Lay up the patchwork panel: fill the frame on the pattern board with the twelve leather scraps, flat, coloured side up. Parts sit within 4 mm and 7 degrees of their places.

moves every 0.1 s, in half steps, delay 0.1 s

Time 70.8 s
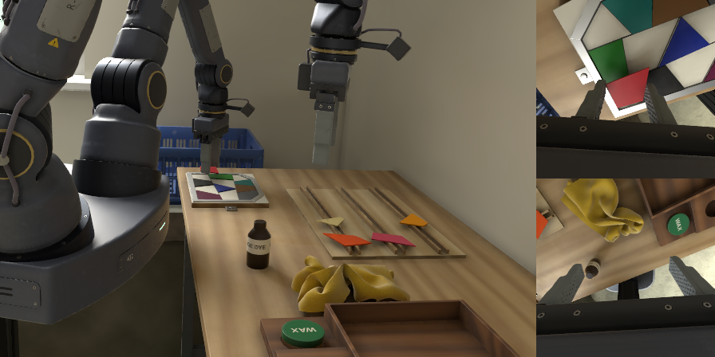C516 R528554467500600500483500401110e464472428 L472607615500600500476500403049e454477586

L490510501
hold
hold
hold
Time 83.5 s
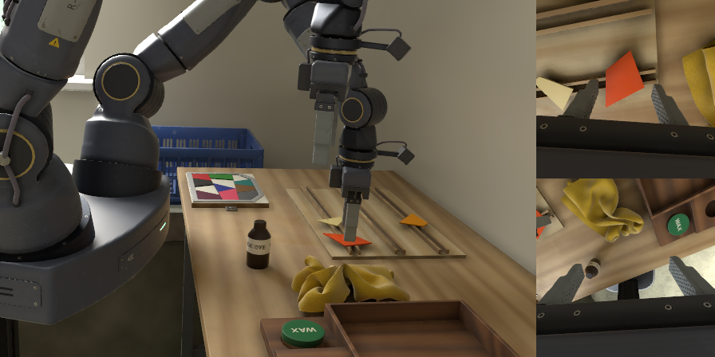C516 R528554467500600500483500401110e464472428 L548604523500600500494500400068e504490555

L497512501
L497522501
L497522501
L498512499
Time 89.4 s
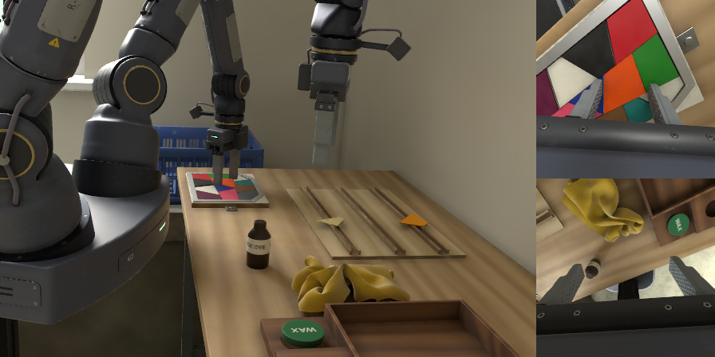C516 R528554467500600500483500401110e464472428 L486609607500600500547500588060e470478580

hold
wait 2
L499482497501500498514
L503468495
L524466484500506500500
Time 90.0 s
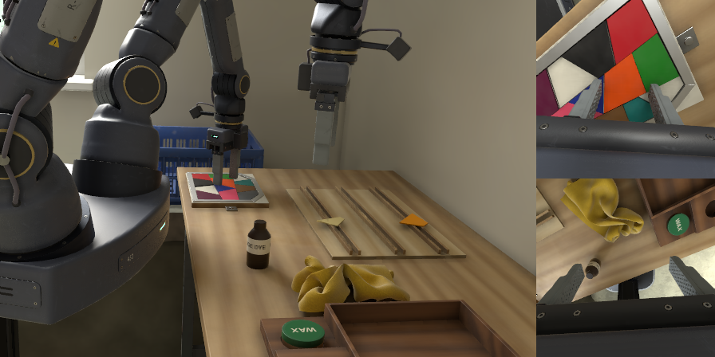C516 R528554467500600500483500401110e464472428 L486607607500600500547500588060e468476578

L551472471500512500500
L584482456500518500500
L606492444500522500500
L621498437500526500500
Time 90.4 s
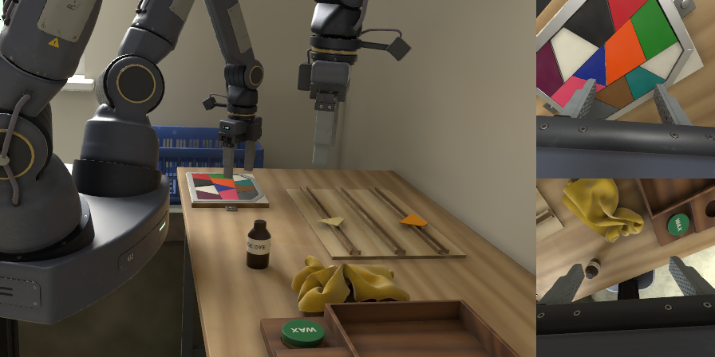C516 R528554467500600500483500401110e464472428 L499602600500600500556500583074e473475573

L619498436500526500500
L622498435498526499500
L622498435498526499500
L624498434501526498500e564532474
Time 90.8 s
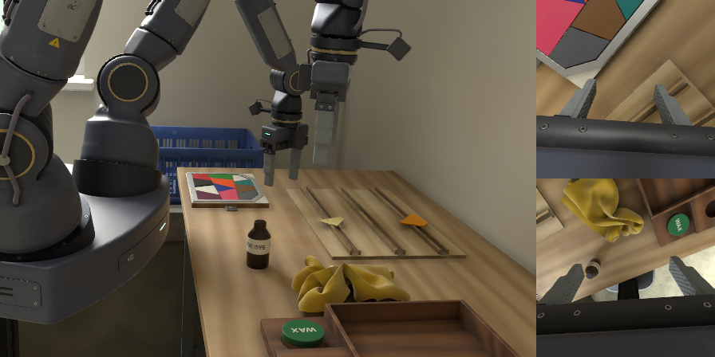C516 R528554467500600500483500401110e464472428 L525602587500600500570500571074e486479567

L621498437501524498500
L624498434499526497500
L624498434498526499500
L624498434500526500500
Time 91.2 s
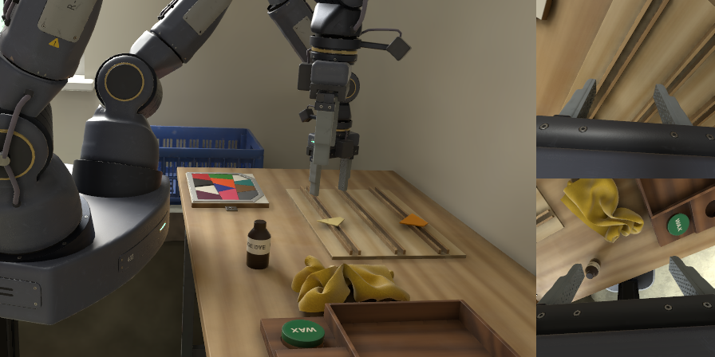C516 R528554467500600500483500401110e464472428 L554602572500600500583500555074e499488561

L621500437501526498500
L618502437499526497500
L607504442499522497500
L578508459501516498500
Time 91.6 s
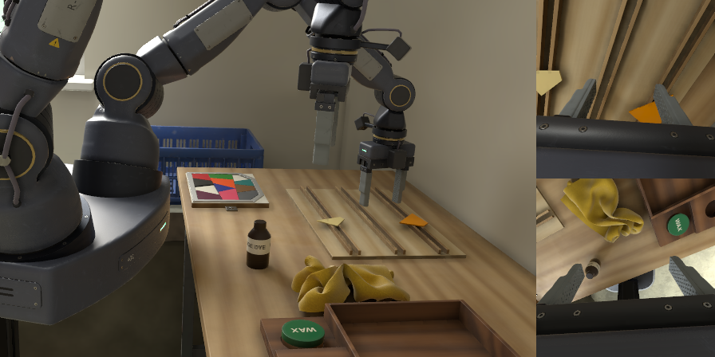C516 R528554467500600500483500401110e464472428 L576602561500600500591500541074e513501554

L548510473501510498500
L522506488
L507500497498502499500
hold
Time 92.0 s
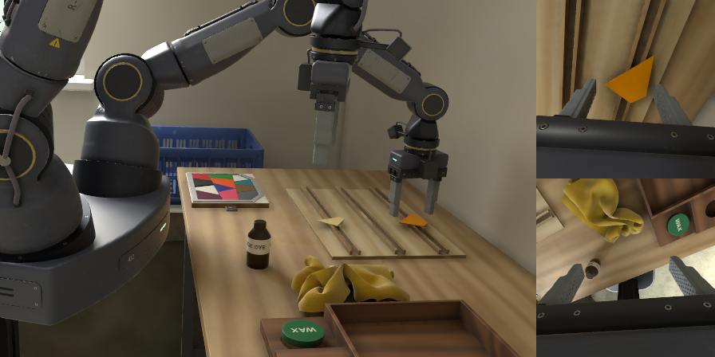C516 R528554467500600500483500401110e464472428 L585604556500600500594500535074e517507551

hold
L497510501
L497520501
L497520501
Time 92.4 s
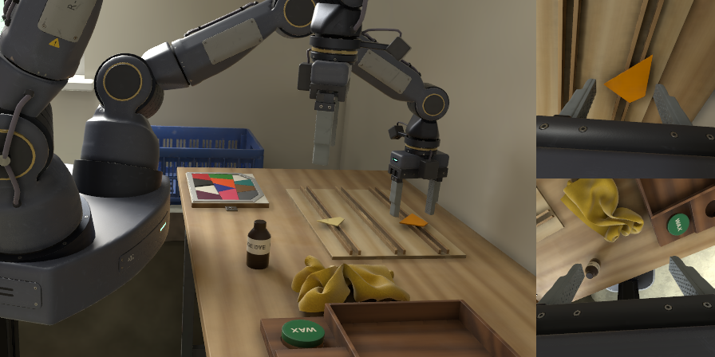C516 R528554467500600500483500401110e464472428 L585606556500600500594500535074e517508552

L498512499
hold
hold
hold
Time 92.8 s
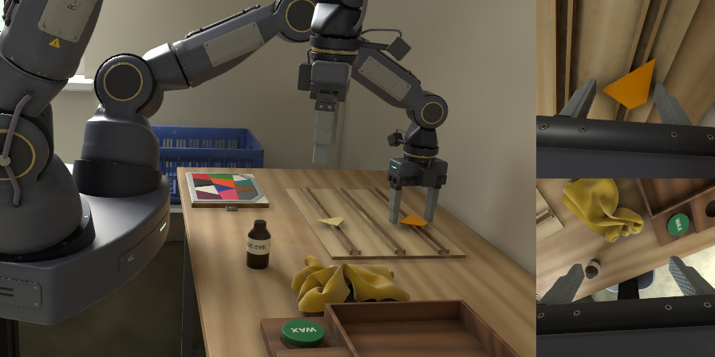C516 R528554467500600500483500401110e464472428 L585608556500600500594500535074e518509552

L498498499501500498484
hold
hold
hold
hold
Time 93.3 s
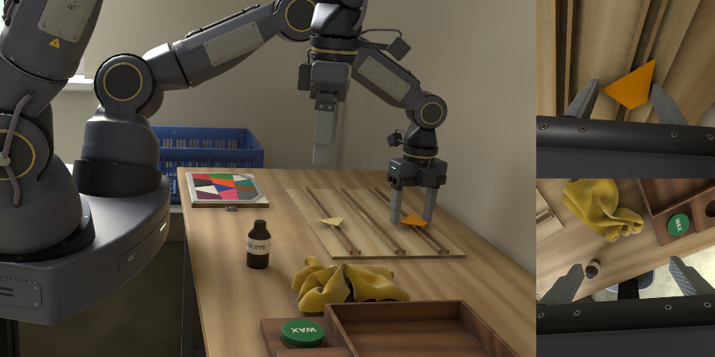C516 R528554467500600500483500401110e464472428 L585608556501600500594500535060e517509552

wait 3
L497482501
L492468502500504500500
L469466509500518500500
L439472518500536500500
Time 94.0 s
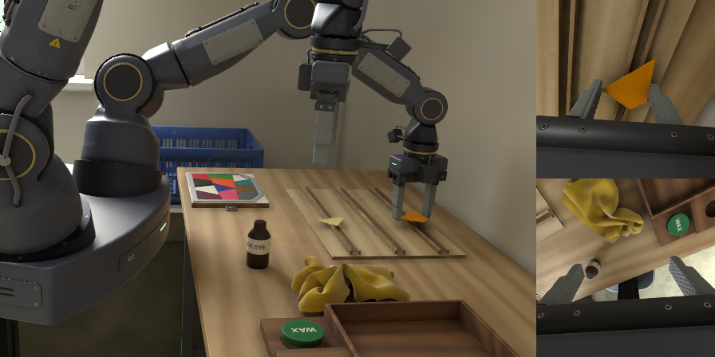C516 R528554467500600500483500401110e464472428 L584604557501600500595499533060e515505553

L407482531500556500500e447436547
L380490540500572500500e435432558
L365498545502582501500e427436560
L363498544502582501500
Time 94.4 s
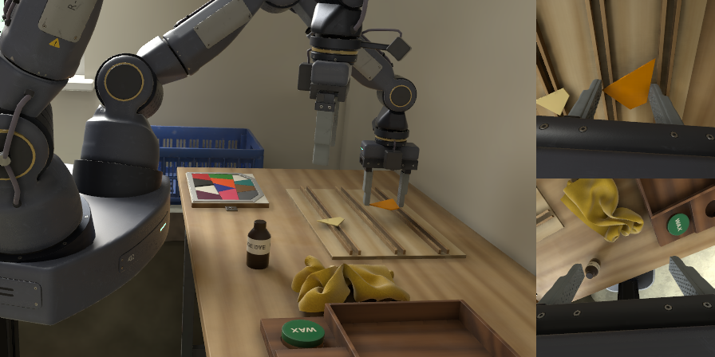C516 R528554467500600500483500401110e464472428 L560602565501600500598499482060e501490563

L365498542499582502500
L363498544499584502500
L360500546502586501500
L361500544502584501500
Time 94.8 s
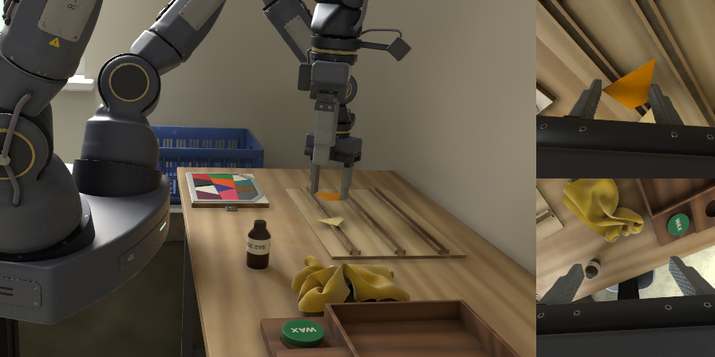C516 R528554467500600500483500401110e464472428 L532602574501600500571500430060e484481573

L365498542499582502500
L365498545499582502500
L365500545502584501500
L365502545502584501500
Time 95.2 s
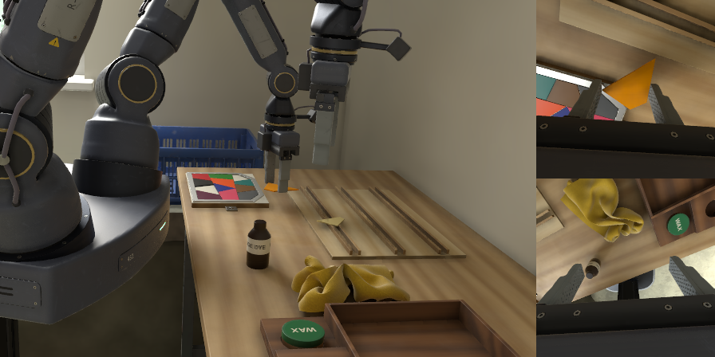C516 R528554467500600500483500401110e464472428 L508602582501600500527499404060e466475578

L372506542502578501500
L378512539500574500500
L406522528500558500500
L441528519502538501500
